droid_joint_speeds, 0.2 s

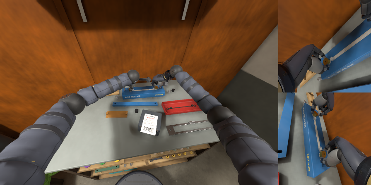R joints 63 24 -48 65 66 -64 -35, 706 -139 71, 18 -6 -98, 54 84 4, 12, tips 14 27 124, 15 65 125, 6 44 72, -10 40 64, -21 39 58. L joints 74 13 -76 72 32 -84 59, 684 67 72, 3 20 -98, -99 -10 -5, 11, tips 15 -29 124, 16 -65 125, 7 -44 71, -10 -40 63, -21 -39 57. Torso joints 630. Base. Head 0 43. Camera 133 -1 547, 73 0 -68, 0 -100 0

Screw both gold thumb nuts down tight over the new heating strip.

[-0.13, -0.04, -0.16, 0.55, -1.52, -0.14, 2.45, 1.00, 0.003, 0.000, -0.002, 0.002, -0.002, 0.000, 0.000, 0.004, -0.008, 0.000, 0.000, -0.008, 0.001, 0.005, -0.007, -0.03, 0.53, -0.04, 0.39, 0.60, 1.14, -1.50, 1.00, 0.000, 0.000, 0.000, 0.000, 0.000, 0.000, 0.000, -0.001, -0.012, 0.000, 0.000, -0.012, 0.004, 0.000, -0.007, 0.010, 0.000, 0.000, 0.00, 0.00, 0.00]
